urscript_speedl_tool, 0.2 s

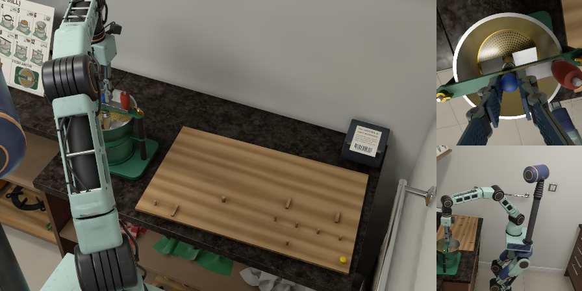R -299 956 1152, 1 100 0, 94 -1 -35, 23. Base. Camera 2013, 2 71 71, 100 -2 0

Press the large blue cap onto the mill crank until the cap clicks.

speedl(in_tool([0.001, 0.000, 0.019, 0.00, 0.00, 0.00]), a=5)
rq_move(254)
set_base([0.000, 0.000, 0.00])
